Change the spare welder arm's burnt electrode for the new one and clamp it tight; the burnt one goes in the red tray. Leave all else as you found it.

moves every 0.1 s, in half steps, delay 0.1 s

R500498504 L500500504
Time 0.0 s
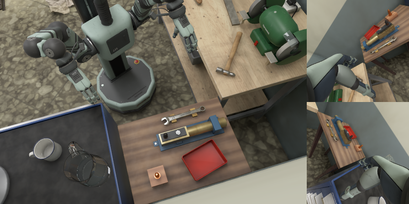C566 R428682348500600501561500421081t513490603i518589604m503590605r489590602e389670415 L520674396501600500439501579081t513510603i518411604m503411605r489410602e482678467

R500496504 L500496504e503500497
R501486502e501490497 L500488504e503492497
R501476502e503478497 L499476503e501478497
R499464503e503466497 L499466503e501466497
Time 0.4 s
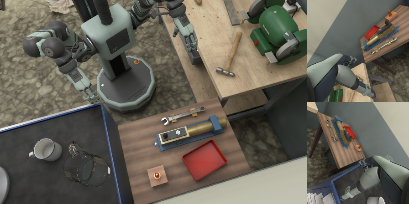C566 R428680348500600501561501421081t513490603i518589604m503590605r489590602e389669415 L520672396501600500439501579081t513510603i518411604m503411605r489410602e482677467

R500454504e500460496 L500456504e506464493
R500446504e491462491 L502448504e517476479
R499446503e490464487 L501448502e526486471
R501452502e496462491 L501454502e515474484
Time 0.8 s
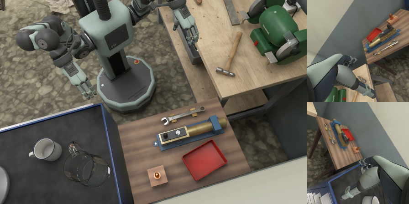C566 R428670349501600501561500421081t513490603i518589604m503590605r489590602e388660414 L520662396501600500439501579081t513510603i518411604m503411605r489410602e483670466

R501458502e503460497 L500458504e503462497
R500458504e504460498 L499456507e502460499
R500456504e501460497 L498456505e505464496
R502458504e504460498 L502462504e497456503
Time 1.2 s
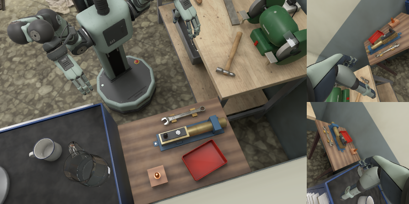C566 R428660348500600501561501421081t513490603i518589604m503590605r489590602e387649413 L520651396501600500439501579081t513510603i518411604m503411605r489410602e485661463

R501460502e504460498 L501462502e495454504
R500458504e504460498 L500460504e500458500
R500456504e501460497 L500458504e503462497
R500456504e500460496 L500458504e506466493
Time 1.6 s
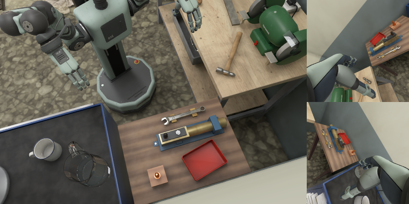C566 R428652348500600501561501421081t513490603i518589604m503590605r489590602e387642413 L520644396501600500439501579081t513510603i518411604m503411605r489410602e485653464

R499458503e503460497 L500460504e499460498
R501458502e503460497 L500458504e501460497
R502458504e504460498 L498458505e502458499
R500456504e501460497 L500460504e504460498
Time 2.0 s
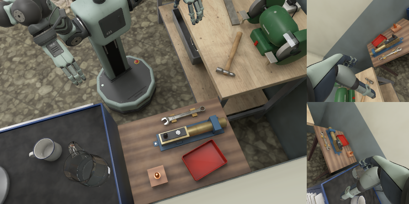C566 R428643348500600501561501421081t513490603i518589604m503590605r489590602e387633413 L520634396501600500439501579081t513510603i518411604m503411605r489410602e485644464

R500462504e504460500 L500462504e494452507
R500470504e517456508 L502472504e481438522
R500484504e514472507 L500484504e486458517
hold
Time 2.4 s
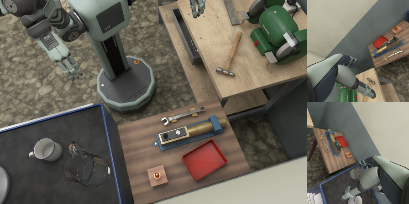C566 R428635348500600501561501421081t513490603i518589604m503590605r489590602e388624414 L521627395501600500439500579081t513510603i518411604m503411605r489410602e483633466

hold
hold
hold
hold
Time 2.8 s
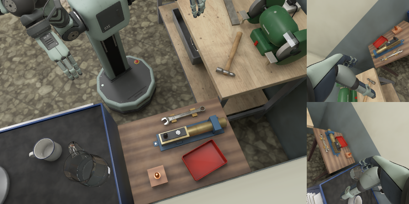C566 R428636348500600501561501421081t513490603i518589604m503590605r489590602e389623415 L521627395501600500439500579081t513510603i518411604m503411605r489410602e482631467

B501500499
B505502497
B513504494
B521507491
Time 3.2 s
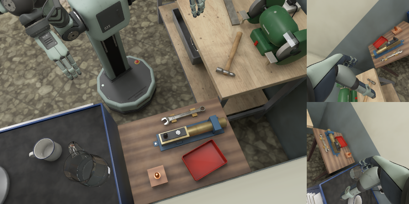C566 R428635348501600501561500420081t513490603i518589604m503590605r489590602e389623414 L520627395501600500439501580081t513510603i518411604m503411605r489410602e482631467

B528509487
B534511484
B540512481
B545513479
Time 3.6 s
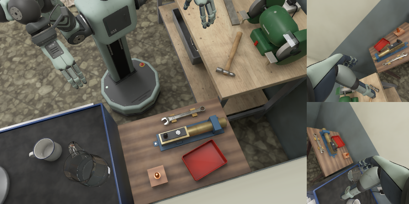C566 R434636339500600501557501418081t513490603i518589604m503590605r489590602e397623408 L529627382501600500443501582081t513510603i518411604m503411605r489410602e492631457

B549515476
B552516475
B555517474
R503498503 B557517473
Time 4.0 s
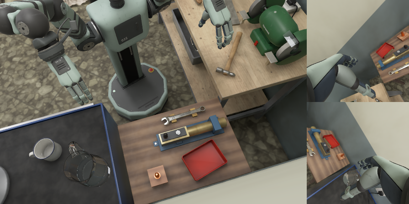C566 R441635325501600501551501414081t513490603i518589604m503590605r489590602e409623397 L539627361501600500449501586081t513510603i518411604m503411605r489410602e507631439

B557517472
B557516473
B555516474
B552516475
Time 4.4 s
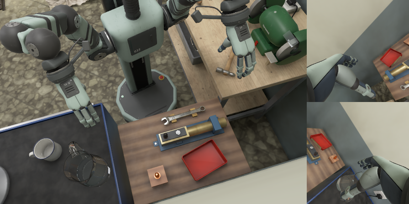C566 R450635305501600501543501410081t513490603i518589604m503590605r489590602e425623379 L550627332501600500457500590081t513510603i518411604m503411605r489410602e527631411

B549515476
B544513479
B539512482
B533511484
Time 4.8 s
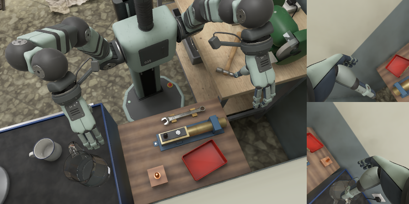C566 R454635293501600501538501407081t513490603i518589604m503590605r489590602e432623369 L556627313501600500462500593081t513510603i518411604m503411605r489410602e536631396

B526509487
B519506491
B512504494
B505501497
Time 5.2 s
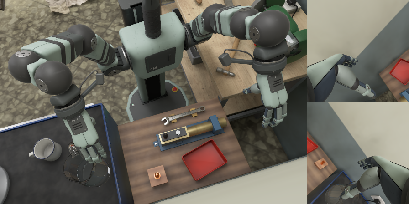C566 R456635285501600501534501406081t513490603i518589604m503590605r489590602e438622362 L558627302501600500466500594081t513510603i518411604m503411605r489410602e543630384

hold
hold
hold
hold
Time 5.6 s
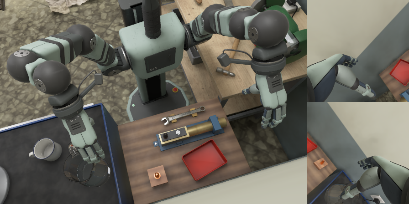C566 R455635286501600501534500406081t513490603i518589604m503590605r489590602e438623361 L557627302501600499466501594081t513510603i518411604m503411605r489410602e543631382

hold
hold
hold
hold
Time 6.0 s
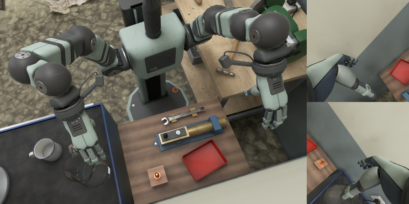C566 R456635285501600501534501406081t513490603i518589604m503590605r489590602e438623360 L558627302501600500466500594081t513510603i518411604m503411605r489410602e543631382

Lm500501500
Li498500500m500513500r500507501
R503500501 Li497500500m500540488r500532497
Li496500500m501546471r501553476
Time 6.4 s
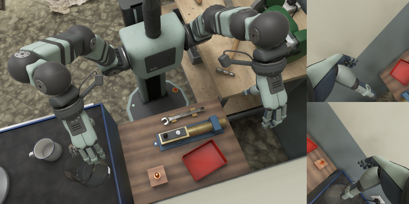C566 R456635285501600501534501406081t513490603i518589604m503590605r489590602e438623361 L558627302501600500466501594081t513510603i517411604m503420605r489415603e543631382

Li497500500m502534461r502545460
Lm502515470r501522459
Lm501504485
Lr501500492
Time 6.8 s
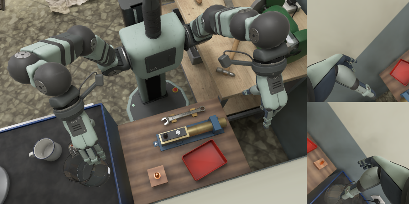C566 R456635285501600501534501406081t513490603i518589604m503590605r489590602e438623360 L558627302501600500466501594061t513510603i513411604m505463565r491467561e543631382

Lr500500497
hold
R504500500501498497500 Lr500500499
R507504497501498493500
R510508489500496491500e496502495
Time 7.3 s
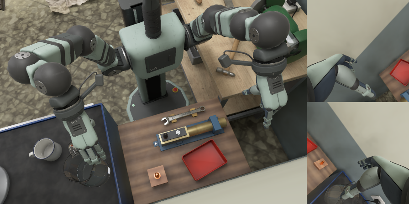C566 R456635285502600501535501406081t513490603i518589604m503590605r489590602e438623360 L558627302501600500466501594061t513511603i513411604m505463563r491467556e543631382

R516510482501494487500e491504495
R521514479503492481500e484506490
R524518476504492479500e481506487
R525520473504490479500e478508486
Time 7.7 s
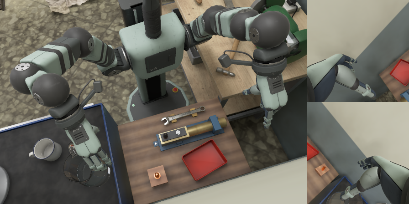C566 R460638281512599503538498408081t513490603i518589604m503590605r489590602e436624359 L558627302501600500466501594061t513511603i513411604m505463563r492466556e543631382

R529524472505490476500e476510485
R533530472504490474500e473510484
R539534474505490476500e474512486
R541538479505490478500e471514485
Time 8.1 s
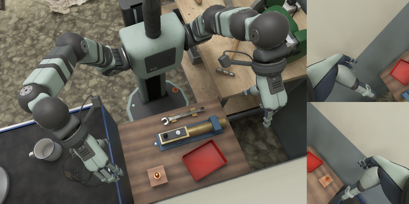C566 R466643274529595509544495411081t513490603i518589604m503590605r489590602e430625356 L558627302501600500466501594061t513511603i513411604m505463563r492466556e543631382

R543542487506490480500e468516484
R546546495505490482500e467518484
R546546505504490485500e465518485
R543548518504488489500e464520488
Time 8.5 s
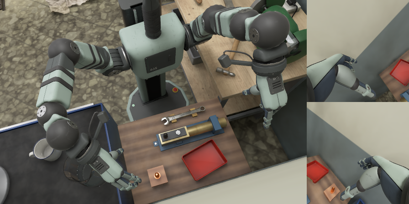C566 R476653271542589516551492414081t513490603i518589604m503590605r489590602e423629353 L558627302501600500466501594061t513511603i513411604m505463563r492466556e543631382

R541546528503488497500e464522488
R536544536500488500500e464524488
R530542546498486505500e462524489
R521540552495484509500e463524490
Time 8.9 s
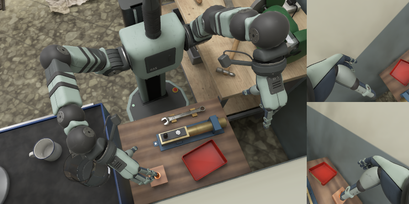C566 R485663277544587522558491419081t513490603i518589604m503590605r489590602e415633352 L558627302501600500466501594061t513511603i513411604m505463563r492466556e543631382

R510536557492484512500e464526492
R500532557491484515500e464528494
R489528558489484518500e467526495
R481524555487486519500e470526496
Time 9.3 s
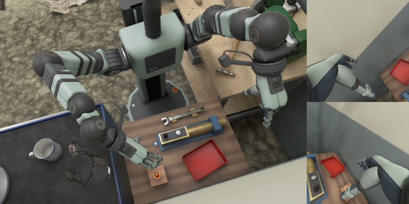C566 R486672289533592522569493428081t513490603i518589604m503590605r489590602e404640350 L558627302501600500466501594061t513511603i513411604m505463563r492466556e543631382

R474522554485486520500e471526498
R469518547483486521500e475522498
R464514541483486521500e478520499
R464512536485488520500e482518499
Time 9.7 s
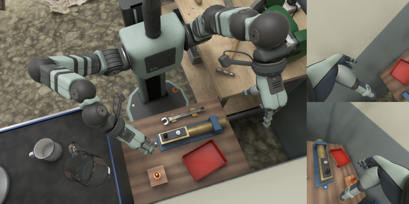C566 R480676299519597514576494436081t513490603i518589604m503590605r489590602e399645350 L558627302501600500466501594061t513511603i513411604m505463563r492466556e543631382

R466510531487492519500e487516499
R469506525488494517500e489512500
R475504518491494513500e491510500
R480502514493494510500e494508501 L502500504
